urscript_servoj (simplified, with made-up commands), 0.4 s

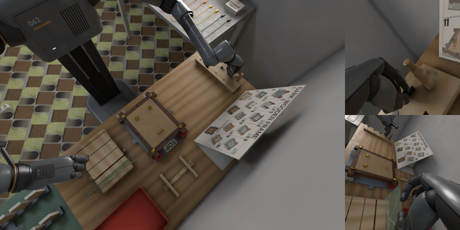R joints 68 95 -62 114 120 -54 -31, 541 -259 247, 1 1 -100, 49 87 1, 9, tips 17 28 108, 25 64 109, 6 44 75, -13 40 66. L joints 26 61 -34 78 28 -76 89, 601 554 39, 0 1 -100, -37 -93 -1, 0, tips 17 -38 123, 25 -60 125, 6 -45 122, -13 -41 59. Torso joints 656. Base. Camera 751 -66 805, -22 26 -94, 68 73 4
right: servoj([1.1916, 1.6557, -1.0898, 1.9953, 2.1019, -0.9348, -0.5408])
right: rq_move(231)
right: set_thumb([0.017, 0.028, 0.108])
right: set_index([0.025, 0.064, 0.109])
right: set_middle([0.006, 0.044, 0.075])
right: set_ring([-0.013, 0.040, 0.066])
left: servoj([0.4569, 1.0564, -0.5886, 1.3534, 0.4937, -1.3270, 1.5482])
left: rq_move(255)
left: set_thumb([0.017, -0.038, 0.123])
left: set_index([0.025, -0.060, 0.125])
left: set_middle([0.006, -0.045, 0.122])
left: set_ring([-0.013, -0.041, 0.059])
set_torso([0.656])
set_base([0.000, 0.000, 0.0000])

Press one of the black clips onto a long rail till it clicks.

right: rq_move(232)
right: set_index([0.026, 0.064, 0.109])
right: set_ring([-0.013, 0.041, 0.066])
left: servoj([0.4506, 1.1593, -0.5196, 1.5432, 0.5777, -1.4339, 1.4886])
left: set_thumb([0.019, -0.048, 0.120])
left: set_index([0.024, -0.051, 0.122])
left: set_middle([0.006, -0.043, 0.121])
left: set_ring([-0.013, -0.042, 0.057])
